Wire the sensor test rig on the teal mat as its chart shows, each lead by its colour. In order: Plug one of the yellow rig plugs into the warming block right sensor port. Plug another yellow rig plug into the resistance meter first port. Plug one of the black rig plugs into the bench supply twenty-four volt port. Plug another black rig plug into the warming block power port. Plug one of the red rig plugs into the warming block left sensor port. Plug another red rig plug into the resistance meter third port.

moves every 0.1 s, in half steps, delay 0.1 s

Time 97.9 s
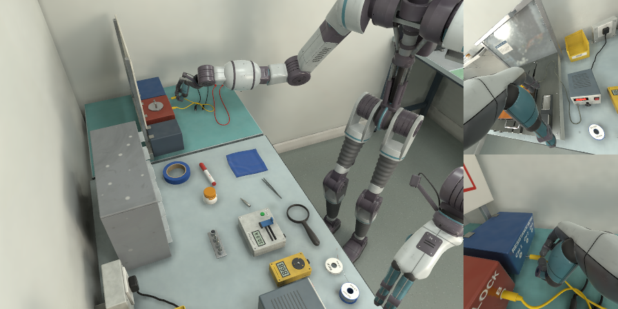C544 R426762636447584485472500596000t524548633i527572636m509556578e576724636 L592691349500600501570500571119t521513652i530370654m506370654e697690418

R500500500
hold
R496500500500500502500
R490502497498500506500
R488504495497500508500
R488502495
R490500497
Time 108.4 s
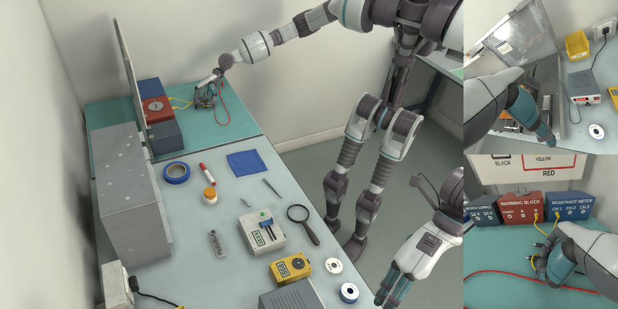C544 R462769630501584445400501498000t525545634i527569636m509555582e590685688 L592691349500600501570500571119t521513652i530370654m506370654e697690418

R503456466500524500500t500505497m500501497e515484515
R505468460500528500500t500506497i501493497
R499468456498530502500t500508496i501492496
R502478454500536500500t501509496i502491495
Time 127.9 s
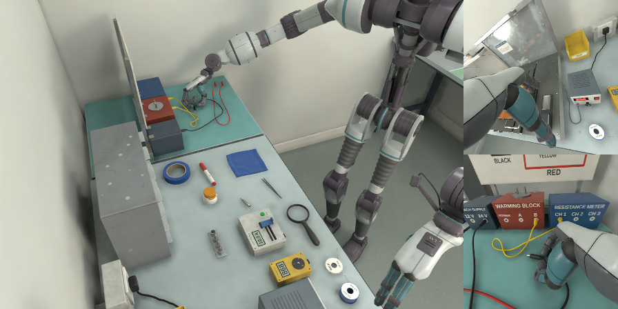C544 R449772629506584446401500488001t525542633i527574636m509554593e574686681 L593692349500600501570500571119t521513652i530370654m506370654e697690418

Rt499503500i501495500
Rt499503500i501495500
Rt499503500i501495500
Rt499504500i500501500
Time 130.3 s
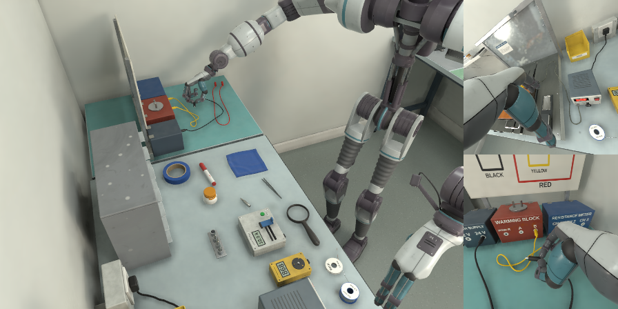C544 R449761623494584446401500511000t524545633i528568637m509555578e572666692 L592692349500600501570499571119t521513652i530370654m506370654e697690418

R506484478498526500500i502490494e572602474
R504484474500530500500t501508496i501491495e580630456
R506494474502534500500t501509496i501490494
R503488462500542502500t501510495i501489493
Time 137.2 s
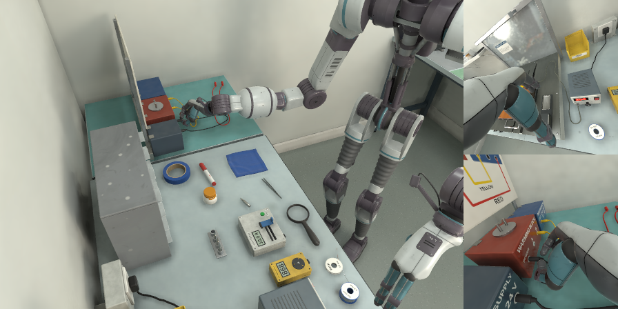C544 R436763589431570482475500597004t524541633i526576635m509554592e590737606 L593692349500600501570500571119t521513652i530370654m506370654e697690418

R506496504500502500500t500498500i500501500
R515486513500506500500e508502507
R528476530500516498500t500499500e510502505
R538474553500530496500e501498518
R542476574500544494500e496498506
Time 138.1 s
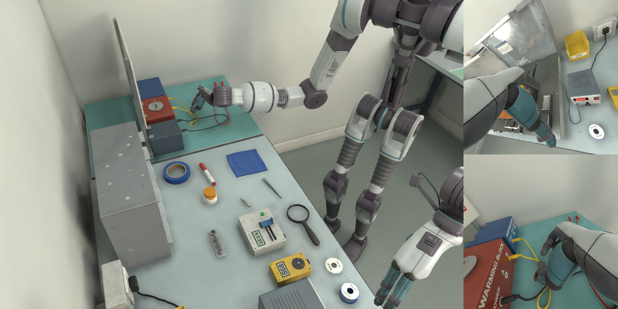C544 R450756614433573512519501598006t524539633i526577635m509554592e590737606 L592692349500600501570500571119t521513652i530370654m506370654e697690418

R545500612499562490500e466494479
R543502610497562492500e460494477
R542504610497562492500e452490476
R542508608495562492500e443488453
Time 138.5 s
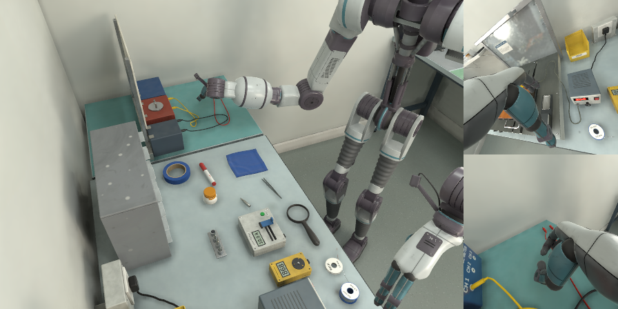C544 R461756637447577536558502581006t524539633i526577635m509554592e583736602 L592692349500600501570500571119t521513652i530370654m506370654e697691418

R538510605495562492500e433482435
R536516601494562494500e418472421
R534520597494562494500e404460424
R530526581494558494500e397450434
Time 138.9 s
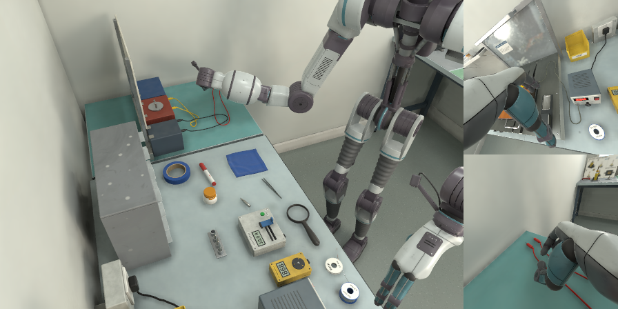C544 R470758660470581550587502550006t524539633i526577635m509554592e568730588 L593691349500600501570500571119t521513652i530370654m506370654e697690418

R523528562496552496500e401446452
R515528541496542496500e416452469
R506522523498530498500e437462485
R503516508500518498500e462476493
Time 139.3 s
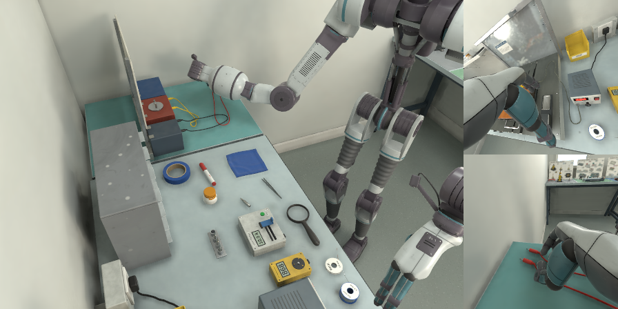C544 R475763672489584554598501519006t524539633i526577635m509554592e551721581 L592692349500600501570500571119t521513652i530370654m506370654e697691418

hold
R500502500
hold
hold
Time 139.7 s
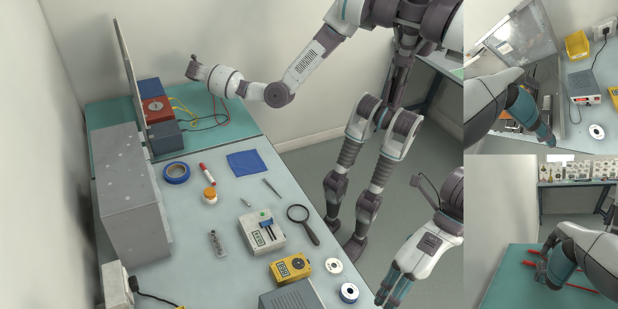C544 R476765672492583555599500514006t524539633i526577635m509554592e549720581 L593692349500600501570499571119t521513652i530370654m506370654e697690418

hold
hold
R495504510e488492501
R489510517498502500500e478484504
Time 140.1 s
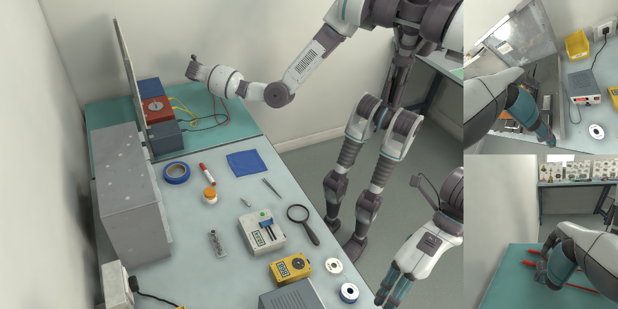C544 R475765673492583555599500514006t524539633i526577635m509554592e548719581 L593691349500600501570500571119t521513652i530370654m506370654e697690418

R486518523e469480506
R486528523e475484510
R489528515
R493524509
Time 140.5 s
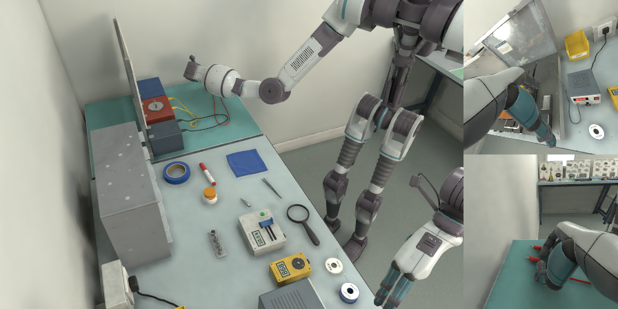C544 R472770677493584554599500513006t524539633i526577635m509554592e543716583 L592691349500600501570500571119t521513652i530370654m506370654e697690418

R496516504
R496518502t500502500i500499501
R498516504t500505500i500496501
hold
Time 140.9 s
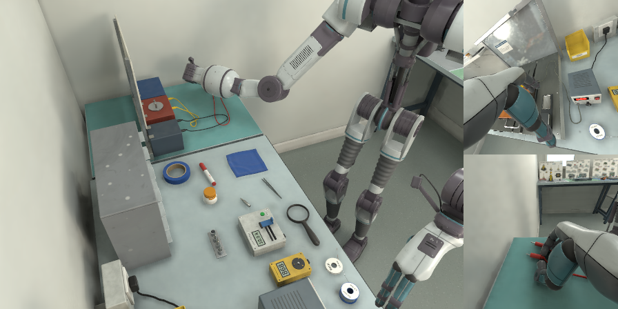C544 R472771677493584554599500512003t525541632i527575635m509554592e542715585 L593692349500600501570499571119t521513652i530370654m506370654e697690418

Ri501495500
R500512502500500500500t499502501i500496500
Rt499502501i500496500
Rt499502501i500495500
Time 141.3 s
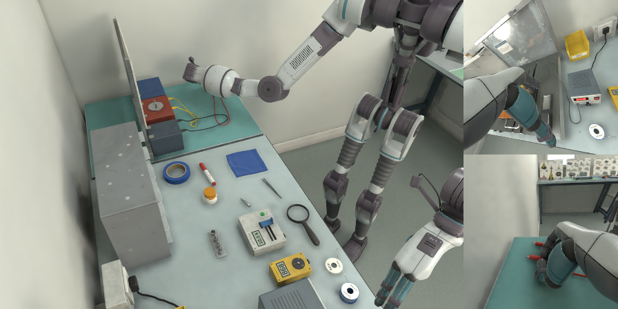C544 R472771677493584554599500512000t525544632i527570635m509554592e542715585 L593692349500600501570499571119t521513652i530370654m506370654e697690418

Rt499503501
Rt499501500i500498499
Rt500505498i501495497m500500497
Rt501508496i502492495m500499496
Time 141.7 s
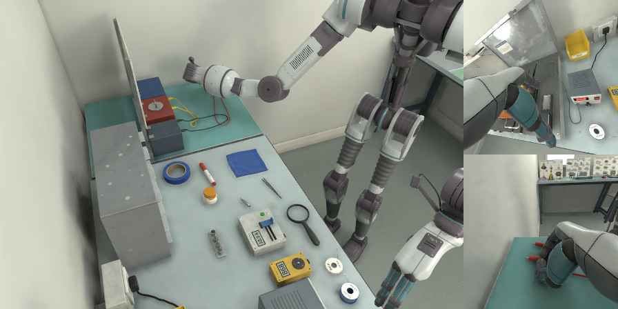C544 R472771677493584554599501512000t525544633i527569635m509554592e542715585 L593692349500600501570499571119t521513652i530370654m506370654e697690418

Rt501510496i502491495
Rm500500496
Rm500500496
Rm500500496
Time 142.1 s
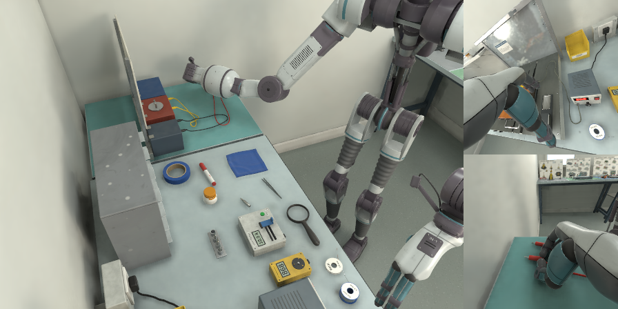C544 R472771677493584554599500512000t525544632i528569635m509554587e542715585 L593692349500600501570500571119t521513652i530370654m506370654e697690418

Rm500500496
hold
R502510502m500500496
R502502502
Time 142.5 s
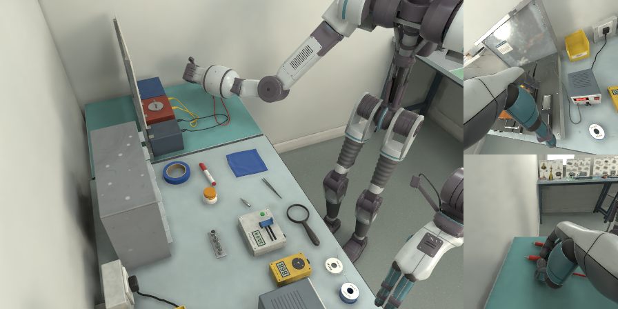C544 R472771677493584554599501512000t525544632i528569635m509554582e542715585 L593692349500600501570500571119t521513652i530370654m506370654e697690418

R500492498
R497472488500490500500m500501498
R494456471500480502500t500508497i501491496
R490454453502464502500t500507497i501492496m500502498
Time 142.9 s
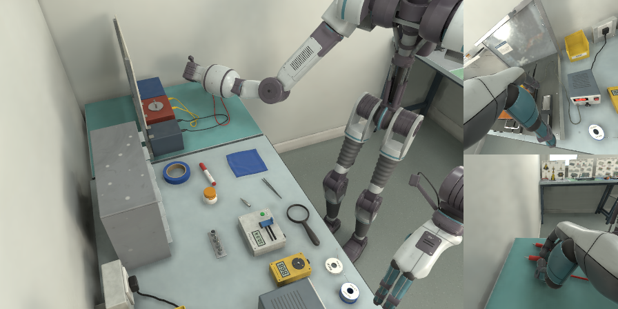C544 R471767675489584553598501519000t525545633i527569636m509555579e545717581 L592691350500600501570500571119t521513652i530370654m506370654e697690418

R485458439502452502500t500508496
R484468428502446502500t501509496i502491495
R480476426502446504500i502490494
R480486426504446504500t501510495
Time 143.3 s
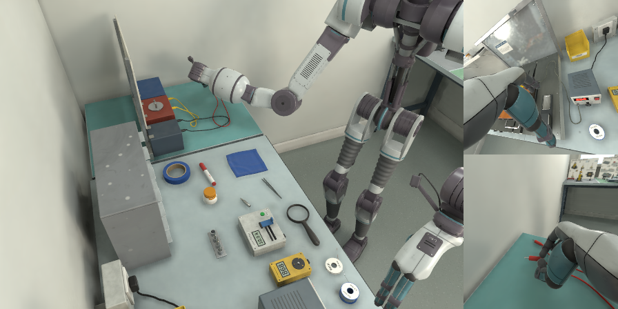C544 R466759661469584546585503552000t525544633i527569636m509556578e560725569 L593691349500600501570500571119t521513652i530370654m506370654e697690418

R476490424502444504500
R476494424502444504500
R474496424502446504500
R474500422500446504500
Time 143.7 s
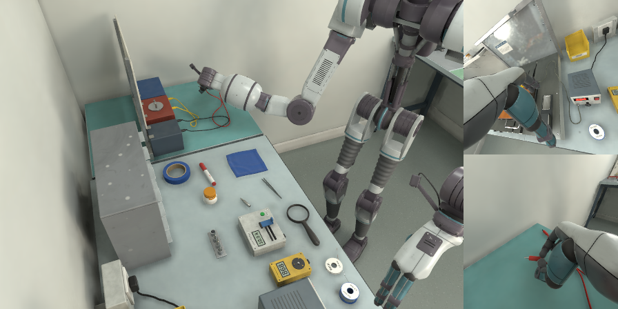C544 R460758644453583531559503581000t525544633i527569636m509556578e575730564 L593691349500600501570500571119t521513652i530370654m506370654e697690418

R472502424500444504500
R470502423500444504500e563522521
R466504423498444504500e560528559
R464506423496444504500e549526570
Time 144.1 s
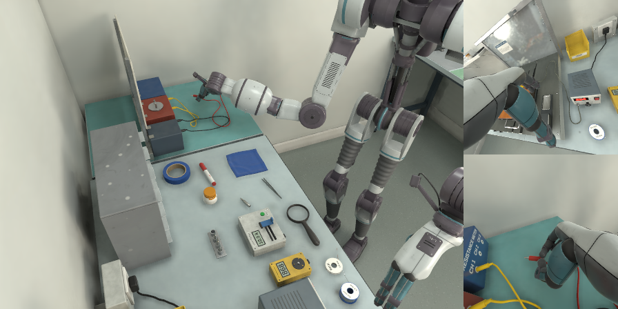C544 R452758627443582510523504597000t525544633i527569636m509556578e587735568 L592691349500600501570500571119t521513652i530370654m506370654e697690418

R464512427496444504500e537520559
R458512424496444504500e523512562
R454512428496448504500e511510591
R456514442498460504500e496506602
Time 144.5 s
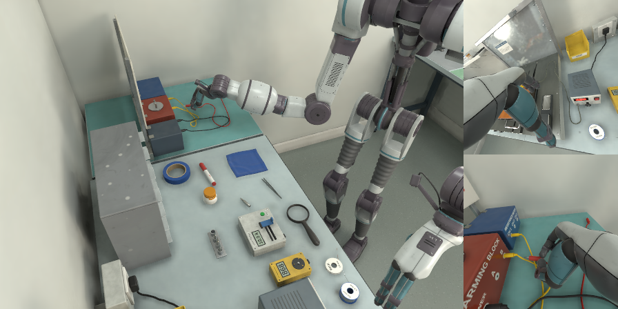C544 R444760611443581487486506599000t525544633i527569636m509556578e592738582 L593691349500600501570500571119t521513652i530370654m506370654e697690418

R463516459498472502500e487500589
R472510474496484502500e483496563
R481504486e485494541
R492504495498498500500e492498521
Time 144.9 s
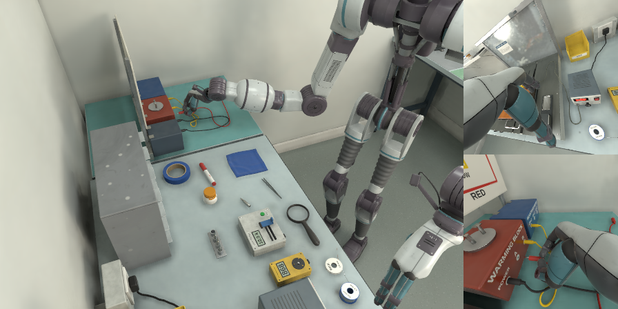C544 R438763604445581479473507596000t525544633i527569636m509556578e589738595 L592691350500600501570500571119t521513652i530370654m506370654e697690418

Rt501509496i502491495
Rt500506498i501494497
R500500502t500505498i501495497
hold
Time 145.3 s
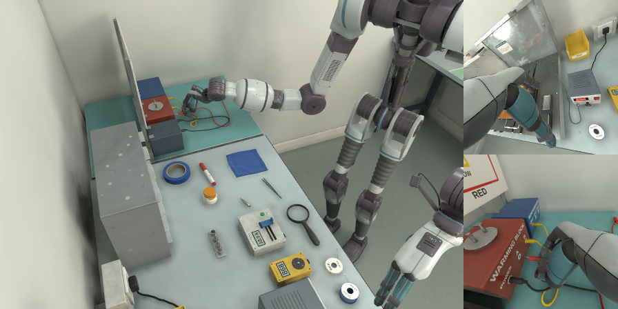C544 R437763604445581479473507596000t524544634i527569636m509556578e589738596 L592691349500600501570500571119t521513652i530370654m506370654e697690418

hold
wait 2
R500502502
hold
hold
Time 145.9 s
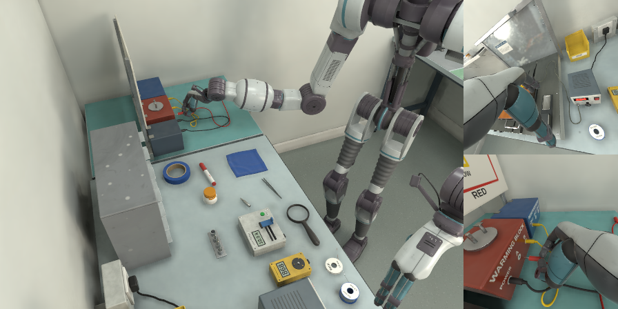C544 R437763604445581478473507596000t524544634i527569636m509556578e589738596 L592691349500600501570500571119t521513652i530370654m506370654e697690418

hold
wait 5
R494498496500502502500e494498504
R487496491500504502500e487496509
R485496491e483494517
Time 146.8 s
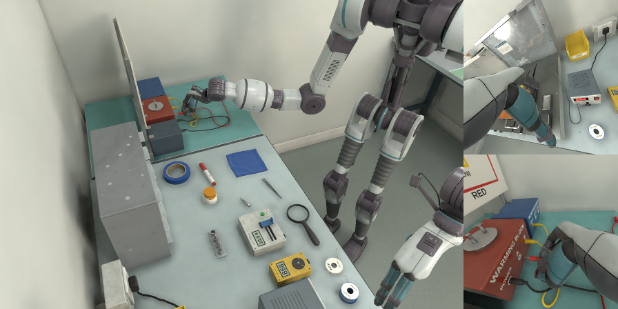C544 R436763604444580479474507596000t524544634i527569636m509556578e588737597 L593691349500600501570500571119t521513652i530370654m506370654e697690418

R489500493e486494523
R492502497e490494527
R494502498e490496525
R494498500e491496515
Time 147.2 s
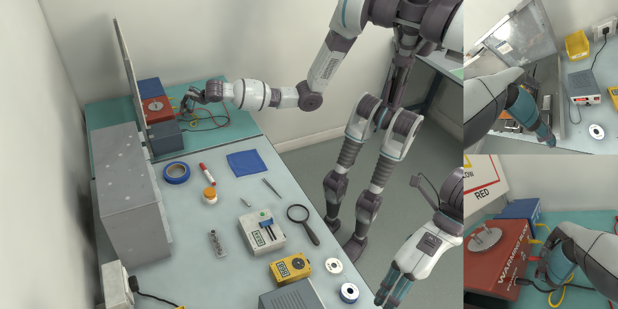C544 R434763603444580480475507597000t524544634i527569636m509556578e585736602 L592691349500600501570500571119t521513652i530370654m506370654e697690418

R494500498e494498506
hold
Rt501506497i501494497
R498500500t501505498
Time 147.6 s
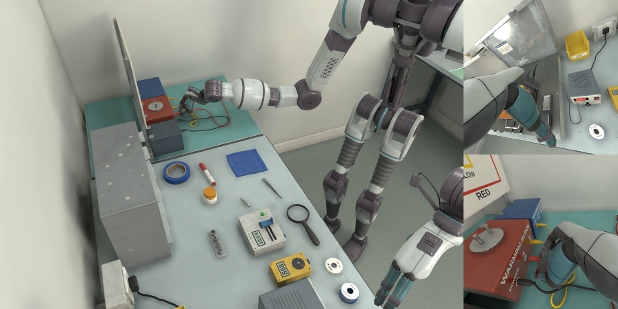C544 R434763602444580480475507597000t524545633i527569636m509556578e584736603 L593692349500600501570499571119t521513652i530370654m506370654e697690418

hold
Rt501506497
Rt501507497i502492496
Rt501508496
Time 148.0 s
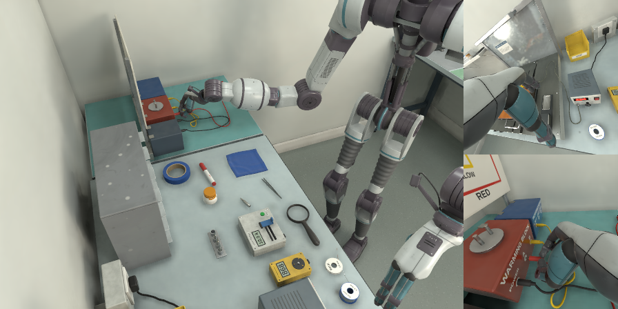C544 R433763603444580479475507596000t524545633i527569636m509556578e584736603 L593691349500600501570500571119t521513652i530370654m506370654e697690418

Rt501509496i502491495
Rt501510495i501489494
R498500498498500502500t502512494i502487493m500500501
R496502498497502508500t502514492i503485491
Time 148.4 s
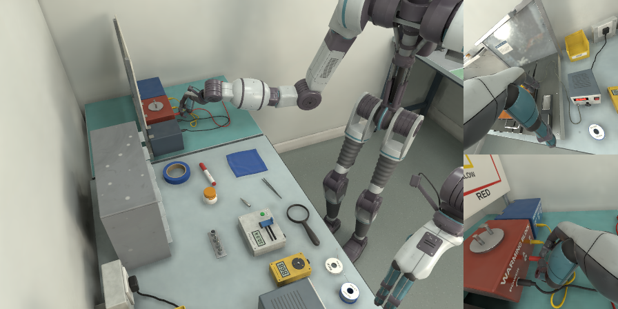C544 R433763602443580479475507596000t524545633i527569636m509556578e584736603 L593691349500600501570500571119t521513652i530370654m506370654e697690418

R496504498497502514500t503517491i504483489
R494504496495502518500t503518491i503482489e519502520
R492504495494500520500e515500537
R492506497494500522500e516500527
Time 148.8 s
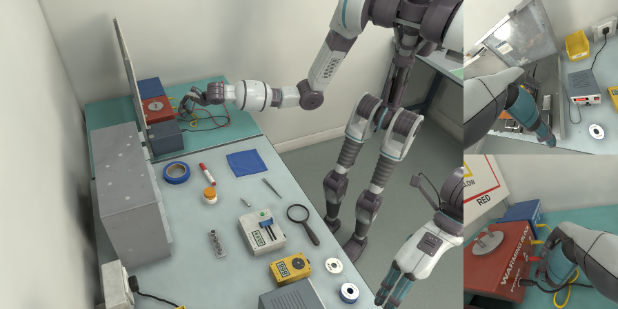C544 R432763602434572478475507597000t524545634i527569637m509556579e588736606 L593691349500600501570500571119t521513652i530370654m506370654e697690418

R492506495494502520500e516504505
R487504491497502514500
R481504488
R477502488
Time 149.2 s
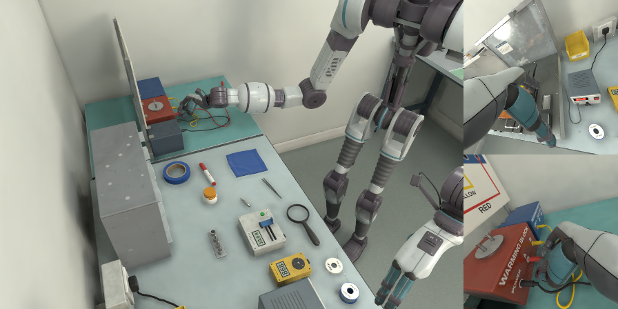C544 R432763602427565477475507597000t523545633i527569637m509556579e590737606 L593691350500600501570500571119t521513652i530370654m506370654e697691418

R473502488
R475502484
hold
R477506484
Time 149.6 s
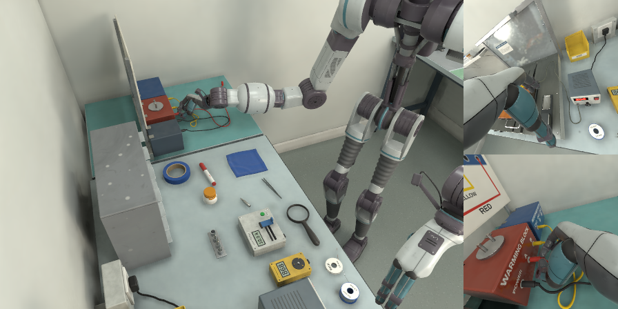C544 R430763601427564477476507597000t523545633i527569636m509556579e589737605 L593691350499600500570500571119t521513652i530370654m506370654e697690418

R485508491
R488506495
R494504500500498498500
R498504500
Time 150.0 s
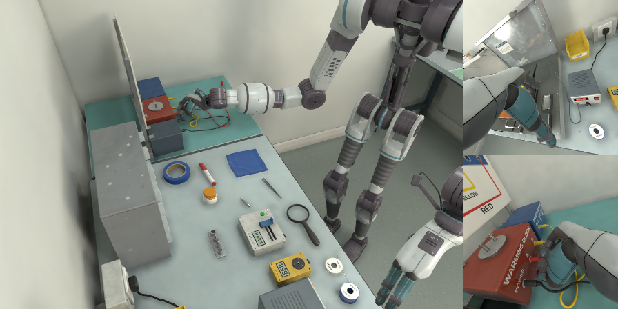C544 R430763601427564477475507597000t523545634i527569636m509556579e590737606 L593691349500600501570500571119t521513652i530370654m506370654e697690418

R498502500
R498502500
hold
hold
Rt503516491i503484490
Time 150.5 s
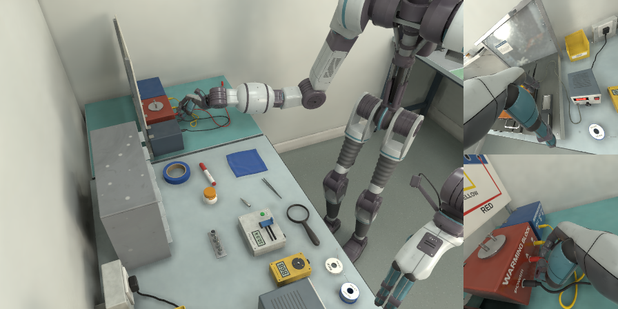C544 R431763601428565476475507597000t524545634i528568636m509556579e590737606 L593692349500600501570500571119t521513652i530370654m506370654e697690418

Rt502509495i502493495m500499506
Rt501500498i500503498m500499510
Rt500497499i499507499m500501509
Rt500496500i499507500m499500508
R500500500t499496501i498506501
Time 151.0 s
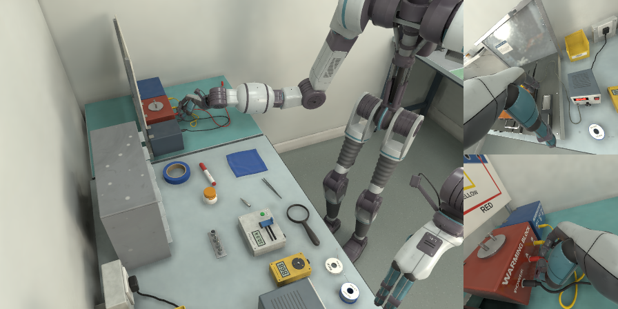C544 R430763601428565476475507597000t524543633i528573635m509556588e590737606 L593692349500600501570500571119t521513652i530370654m506370654e697690418

Rt500498500i499502500m500499504
Ri499500500
R506494504500502500500t500497500i500501500
R517484511500506500500e509500513
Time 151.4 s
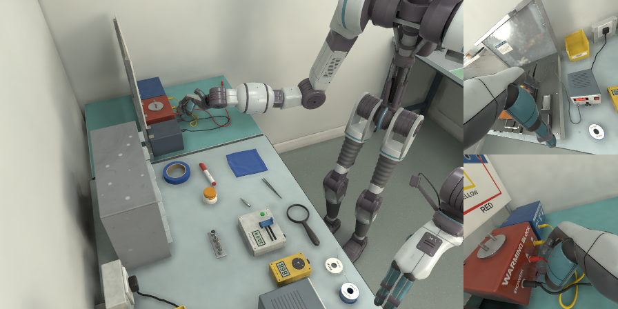C544 R431763601428565476475507597004t524541633i526576635m509555593e590737606 L592692349500600501570500571119t521513652i530370654m506370654e697690418

R532476527500518498500t500498500e510498527
R547474546502532494500e509498517
R557478565503544492500e503498514
R564480577503554490500t500501500e500500496
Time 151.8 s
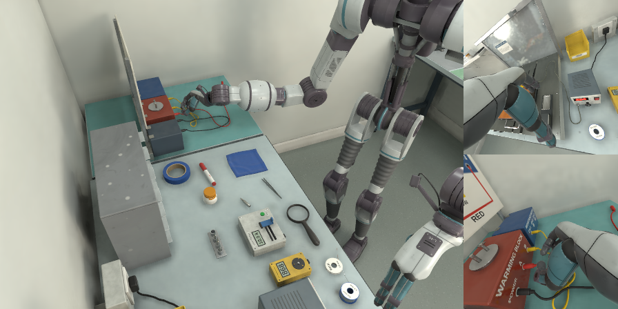C544 R438758609426567489491507599007t524539633i526577635m509555593e592737610 L593691350500600501570500571119t521513652i530370654m506370654e697690418

R567486590501560488500e493502485
R567490592501562488500e480496496
R567496594501562486500e474494496
R565498595499564486500e469496482
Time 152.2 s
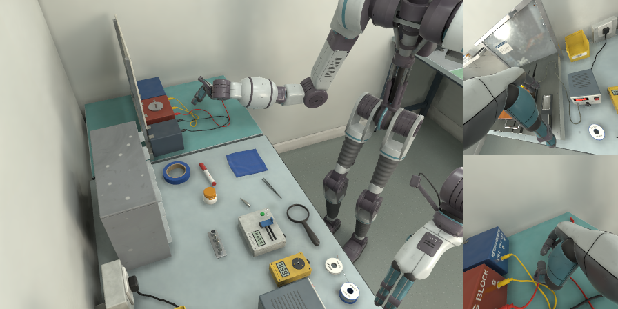C544 R453756628432571519532505595006t524539633i526577635m509555593e591736609 L593692349500600501570499571119t521513652i530370654m506370654e697690418

R563502595497564488500e466498453
R561506593497564488500
R559506589495564488500
R557510591495564488500e443486461
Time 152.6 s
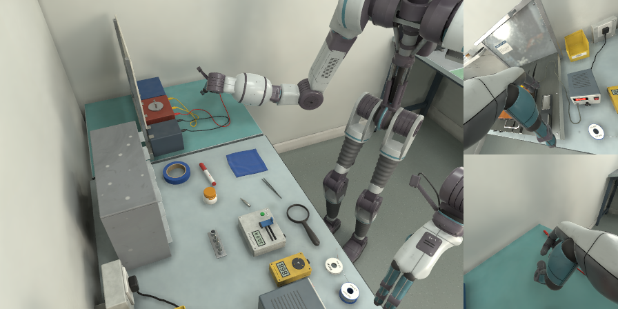C544 R467756648451576542569504572006t524540633i526577635m509555593e584736602 L592691349500600501570500571119t521513652i530370654m506370654e697690418

R553516588495562490500e434484449
R550520582493562489500e419476433
R545524570493560491500e411466431
R534526551492554493500e409458439
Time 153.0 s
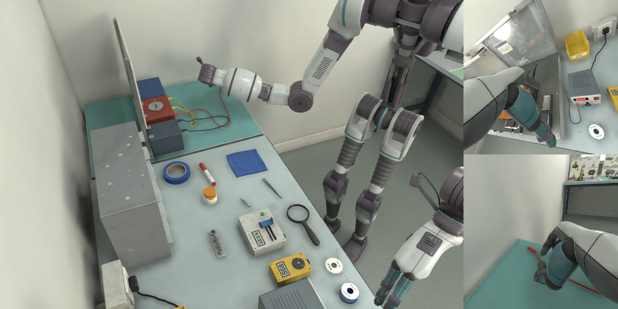C544 R479759666477581554593502536006t524540633i526577635m509555593e569731590 L593692350500600501570500571119t521513652i530370654m506370654e697691418

R524526532494542494500e421460456
R513524519496530496500e440468473
R505518508498518498500e463478487
R500508502500508498500e482488495
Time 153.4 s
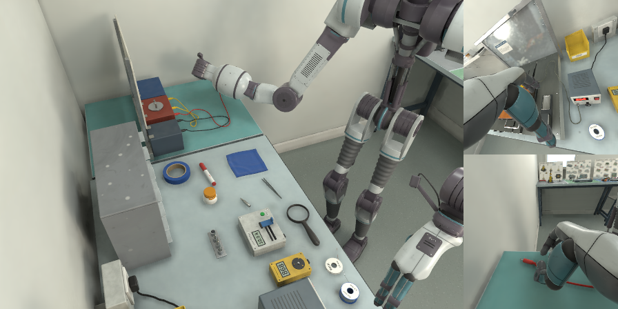C544 R484764673494584554599501510006t524540633i526577635m509555593e556725584 L592692349500600501570499571119t521513652i530370654m506370654e697690418

hold
hold
hold
hold
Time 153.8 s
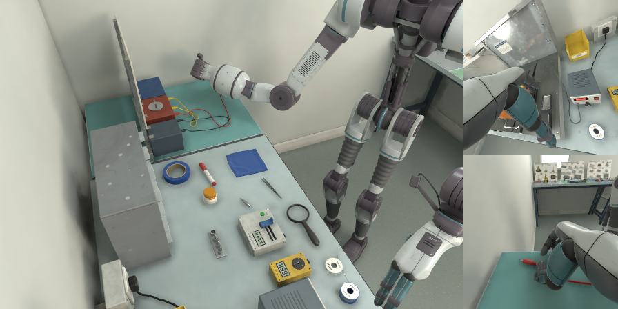C544 R484764673495584554600500508006t524540633i526577635m509555593e556724584 L592692349500600501570500571119t521513652i530370654m506370654e697690418

hold
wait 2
R500498498
hold
hold
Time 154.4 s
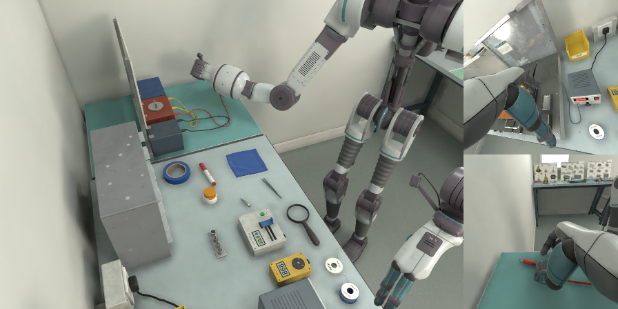C544 R484764673495584554600500509006t524540633i526577635m509555593e556724584 L592691349500600501570500571119t521513652i530370654m506370654e697690418

hold
R499504512e494496500
R496510522e488492499
R494518528500498500500e480488496
R496526526e481486490
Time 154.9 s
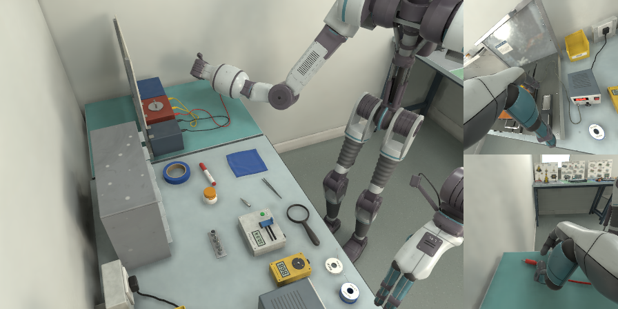C544 R483766676495584554600500509006t524540633i526577635m509555593e553723583 L593692349500600501570500571119t521513652i530370654m506370654e697690418

R497528518e483488489
R499528508e489492489
R500522504
R500514500
